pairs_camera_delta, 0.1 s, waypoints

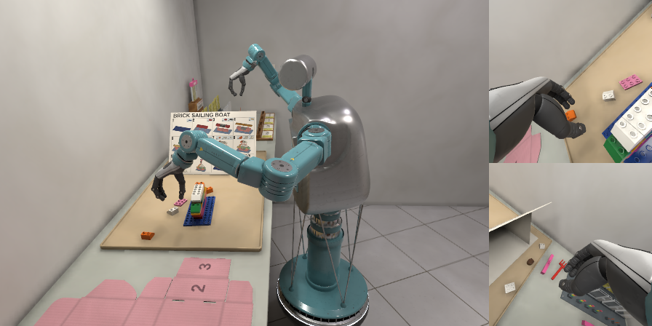R -34 -363 1585, 5 92 39, -97 -4 23, 16, tips 15 31 124, 21 63 125, 4 62 125. L -242 108 1010, 5 92 39, 99 0 -14, 44, tips 15 -17 125, 21 -76 125, 4 -76 126. Base. Camera 617, -5 -92 -40

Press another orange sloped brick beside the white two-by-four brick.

R: position x=+0 y=+0 z=+0 grip=+1 thumb thumb_x=+0 thumb_y=+0 thumb_z=+0 index index_x=+0 index_y=+1 index_z=+0 middle middle_x=+0 middle_y=+1 middle_z=+0 | L: position x=-63 y=+65 z=-21 rotation rx=-0.1 ry=+0.2 rz=+0.4 grip=-1 thumb thumb_x=+0 thumb_y=+0 thumb_z=+0 index index_x=+0 index_y=+0 index_z=+0 middle middle_x=+0 middle_y=+0 middle_z=+0 | base forward=+0 left=+0 turn_left=+0.0
